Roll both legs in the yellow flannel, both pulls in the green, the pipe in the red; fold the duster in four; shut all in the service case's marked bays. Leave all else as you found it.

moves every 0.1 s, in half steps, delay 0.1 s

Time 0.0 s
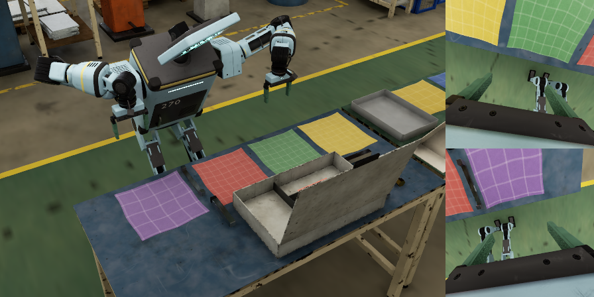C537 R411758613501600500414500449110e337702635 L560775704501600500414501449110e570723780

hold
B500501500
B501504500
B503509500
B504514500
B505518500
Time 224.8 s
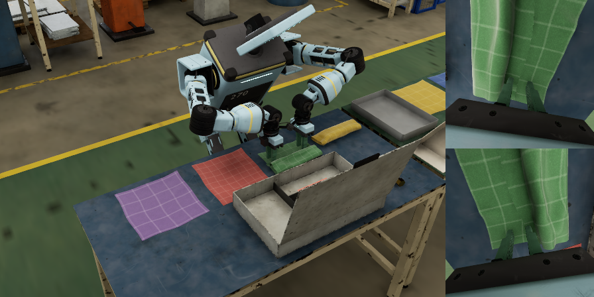C537 R551815641505599491552490415026e480744614 L587815663505599491448510585030e641732710

R494506508502500501500 L496506509
R494504508 L496506509502500501500
R494504508502500501504 L496506509502500501504
R494504508 L496506509
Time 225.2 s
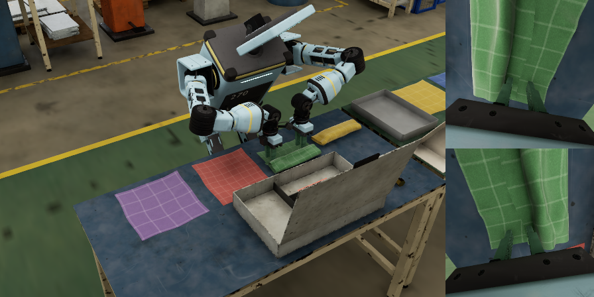C537 R550815643505600492552491415033e479744614 L586815665505600492448509585033e641732710

R494504508500500500505 L496506509500500500505e500496500
R495504507 L497506507e500496500
R498504505502500501505 L498506505500500500505e500496500
R498504505 L497506507e497504497
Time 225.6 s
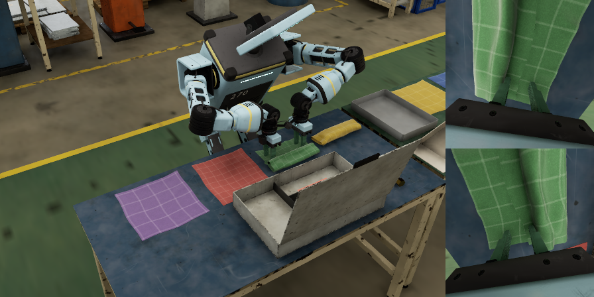C537 R549815645505600493552491415042e479744614 L585815666504600492448509585042e641731710

R496504505499500502505 L497506507502500501505e497506497
R496504505 L498506505
R495504507502500501505 L497506507500500500505
L497506507
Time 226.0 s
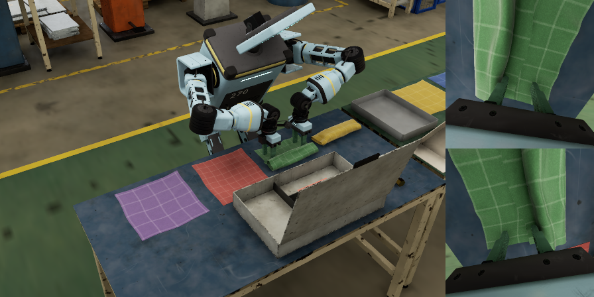C537 R548815645504600493552492415052e480743614 L584815667504600493448508585051e641732710

R496504505500500500505 L498506505503502499505
R498504505 L498506505
R498504505500498500505 L498506505500500500505
R496504505 L497506507
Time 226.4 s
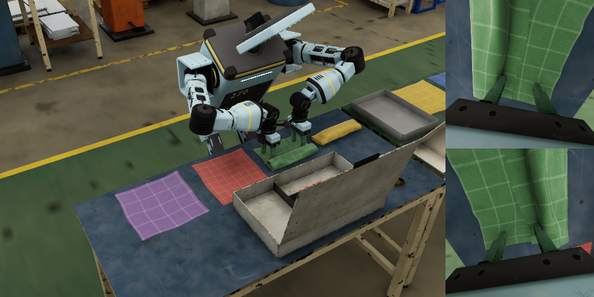C537 R548815646504600493552492415061e480743614 L584815668504600494448507585061e641732710

R496504505502500501500 L499506506500500500500
hold
hold
R499500502498500499497 L498502504
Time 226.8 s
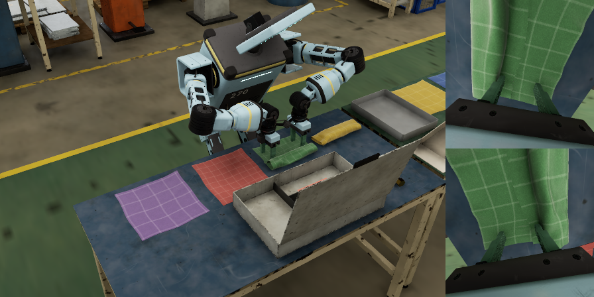C537 R547815647504600494552493415061e479744614 L583815669503600494448507585061e642732711

R497496503 L498500504
R497492503500500500500 L498494504
R498484504 L498486504500500500497
R500478500 L500478500
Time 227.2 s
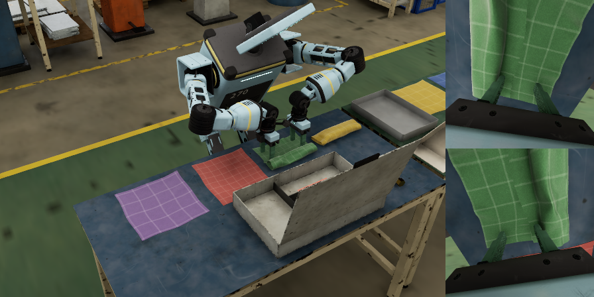C537 R547813648504600494552493415058e479743614 L583813670503600494448507585060e642731711

R502472496502500501500 L503472499502500501500
R502472495501500503503 L502470495
R507474490501500503504 L505474489502500501505
R513482480504500502500 L513482480504500502500
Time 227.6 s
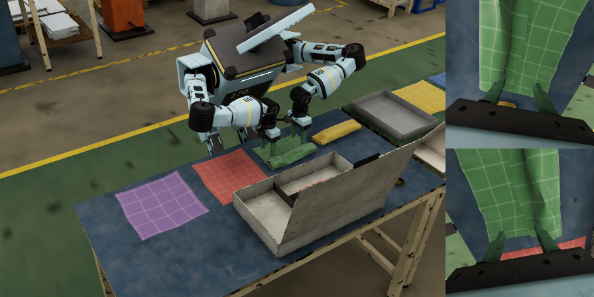C537 R547807647503600495552494415062e479740614 L584807669503600495448506585063e642728712

R518490469504500502504 L518490469505500502503
R524494460504500502500 L522496460
R528496458504500502500 L526498457504500502503e496502494
R524502460504500502500 L523502462504500502500e496502494
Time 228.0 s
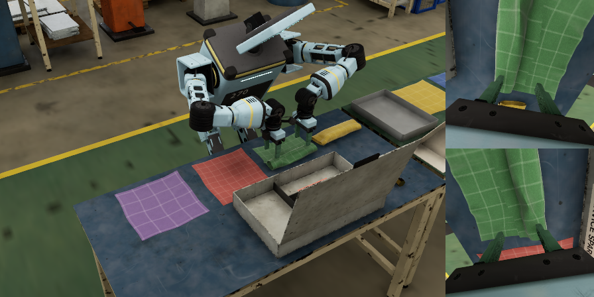C537 R552805640501600498552497415066e479740614 L588806662501600498448503586069e642729712

R519508467504500502504e513500501 L519506467504500502500e496510489
R515510476 L516510474e497512492
R512512483 L510512483e498508495
R506516492499500502500 L506516492e498510495
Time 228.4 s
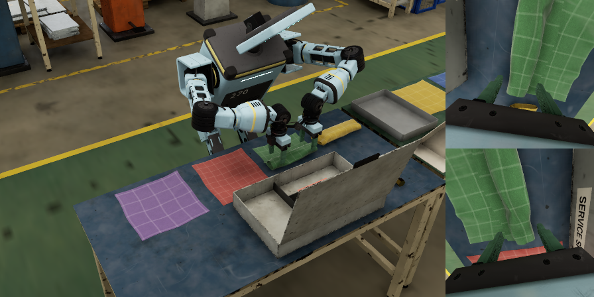C537 R556807633500600500552500415070e481740614 L592807655500600500448500586069e641730710

R502518496 L502516496e501508498
R500520500500500500500 L501518498e501508498
R500522500 L500522500e500512496
R500520500 L498522499e499514497
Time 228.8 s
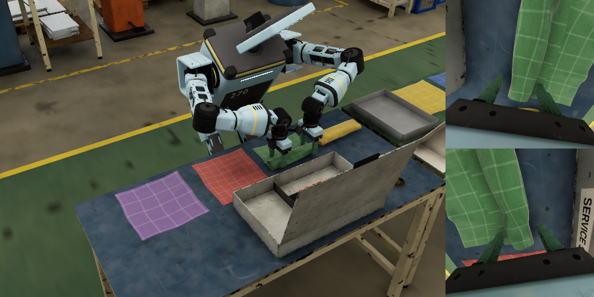C537 R556811632500600500552500415070e483742614 L593811654500600500448500586069e640732709

R500518500 L498518499e499508497
R500514500 L500514500
R500510500 L502510501
hold
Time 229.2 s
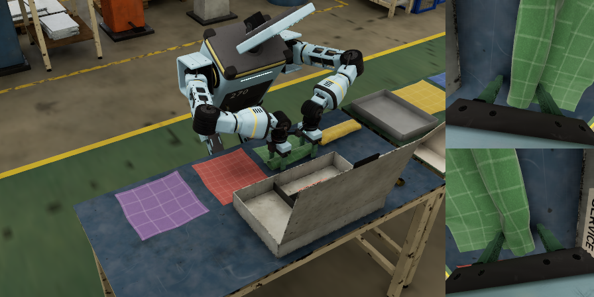C537 R556815632500600500552500415070e483744614 L592815654500600500448500586069e640734708

L500502500
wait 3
R500500500500500500496 L500502500500500500495
hold
L499502502
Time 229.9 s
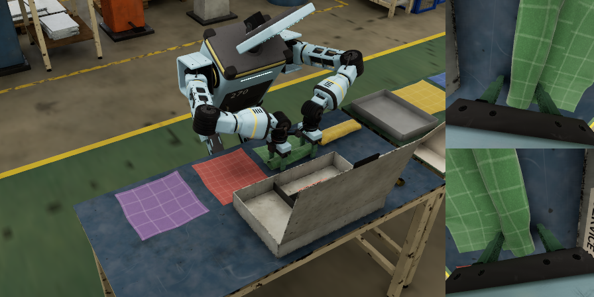C537 R556815632500600500552500415066e483744614 L592815654500600500448500585064e640735708

hold
R500502500500500500496 L500502500500500500496
R499502502 L499502502
R498500504500500500496 L499502502500500500496
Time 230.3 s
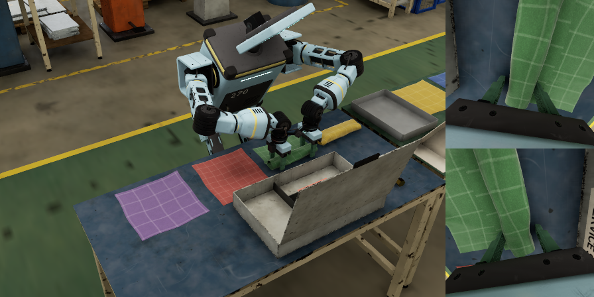C537 R556815633500600500552500415062e483744614 L592815655500600501448500585060e640735708

R498500504 L499502502
R499500502500500500496 L499502502498500499496
R499502502
R499502502500500500496 L499502502500500500496
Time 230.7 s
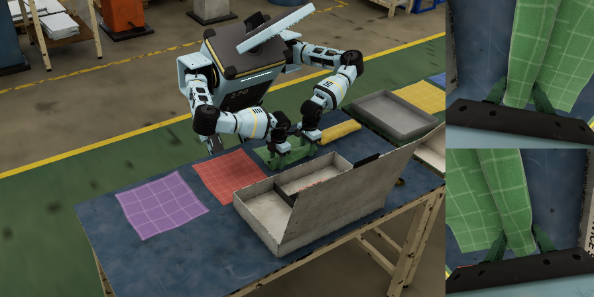C537 R556815633500600500552500415054e483744614 L592815655500600500448500586052e640735708

hold
R498500499500500500496 L500502500500500500497
hold
R500500500500500500496 L500502500500500500496
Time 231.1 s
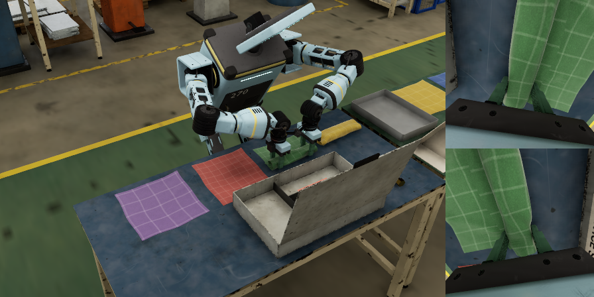C537 R555815633500600500552500414046e482744614 L592815655500600500448500585046e640735708

hold
R500502500500500500496 L502502501498500499496
hold
R501500498498500499496
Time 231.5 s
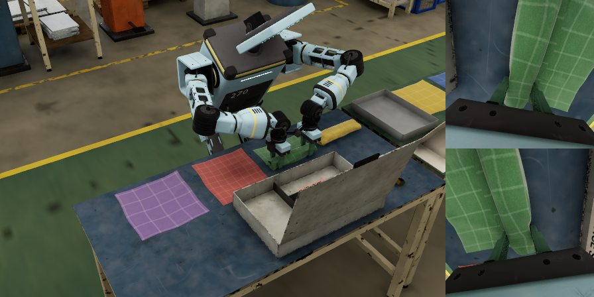C537 R555815634499600501552501415043e483745614 L592815656500600500448500585043e640735709

hold
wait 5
R500500500493500495500 L500500500493500495500
R499498502486500492500 L499500502486502492500
R499496502481500489500 L499498502481502489500
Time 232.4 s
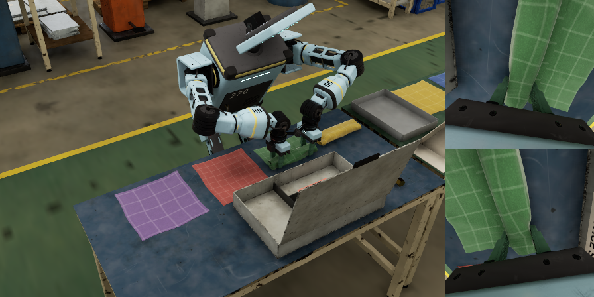C537 R555815634501600498552497415043e482744614 L592815656502600498448503585043e641734709

R499496502478500486500 L499496502477500488500
R498496504476500485500 L498496504476500485500
R497494503476500485500 L498496504474500484500e496480500
R497494503474500484506 L500496504472500483506
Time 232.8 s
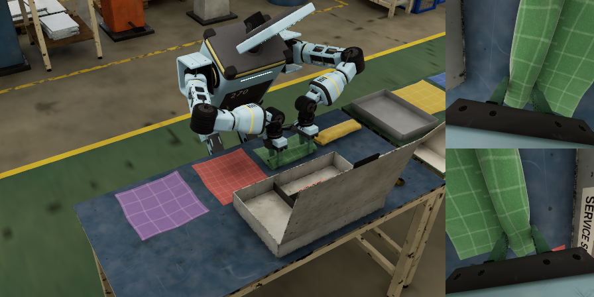C537 R555814634511598482551479417045e480742614 L591813656511598482449521583045e641730710

R497494503472500483500 L500494504471500483500
R498494504471500483506e506490501 L498494504471500483506
R498492505472500485500 L498494505472502483500
R498494505473500486500 L498494505472502483500
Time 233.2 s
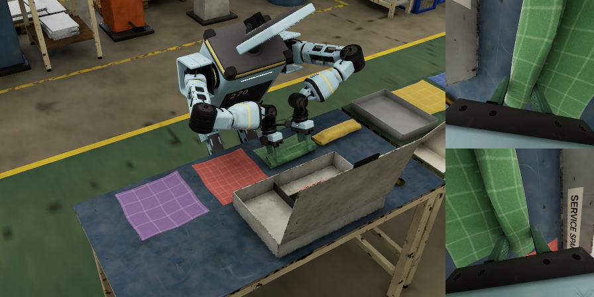C537 R554812635522591465547458422043e480742614 L591812657521591465452541578043e640729709

R496494505476500485500 L496496505474500484500
R496494505476498485500 L496496505476500485500
R498494505477500488500 L495496507478500486500e484506477
R498496505481500489500 L498498505481500489500e480506480
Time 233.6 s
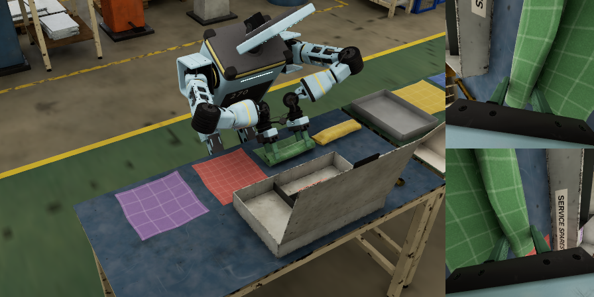C537 R554810636533578446540437434043e484743615 L590810658532578446459563567044e636731705

R498498505486500492500 L498500505484500491500
R498500504493500495500 L498498504492500494506
R501498498496500498500
R501500498 L501502498
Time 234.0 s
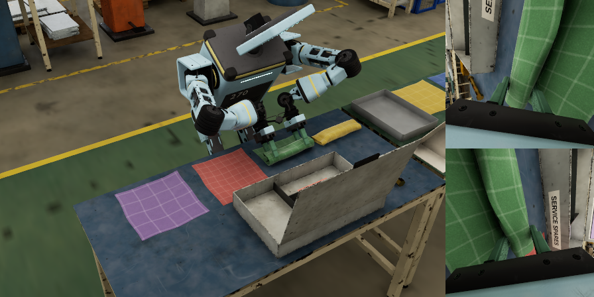C537 R553810637537571440537430439042e486745615 L589810659537571440463571560043e634732703

hold
hold
hold
R501496498500500500510 L500502500500500500492
R501494498498500499516
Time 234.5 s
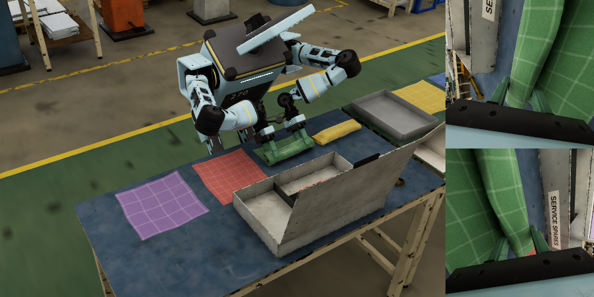C537 R553810637536571440537430439046e486745615 L589810659537571440463571560041e634732703

R499492502
R495498507 L501500498500500500493
R498496505502500501500
R498492505 L500498500
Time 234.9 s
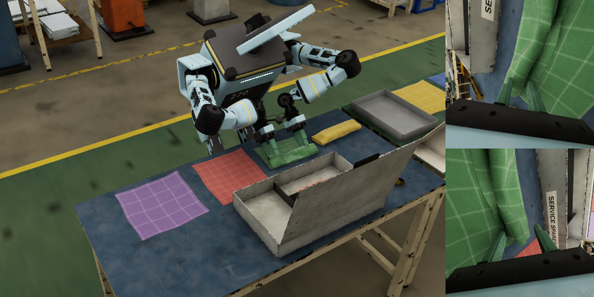C537 R553808638537571440537429440058e486744615 L590810659537571440463571560029e634732703

R495492507502500501500
R497496503502500501503
hold
hold
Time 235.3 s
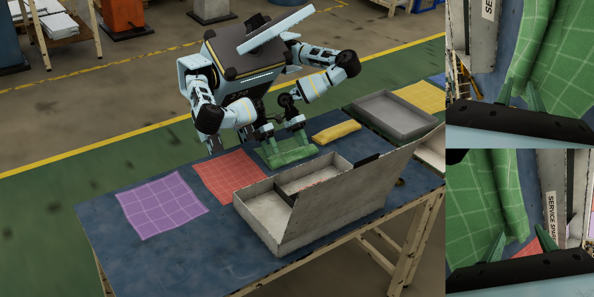C537 R552807639536572440537430439061e486744615 L589810659537571440463571560029e634732703

R498496504504500502494 L498496504502500501504
R497494507507500505500 L496490509504500502507
R493492510512500508500 L492484512505500502500
R493490510515500511500 L492484514507500505500
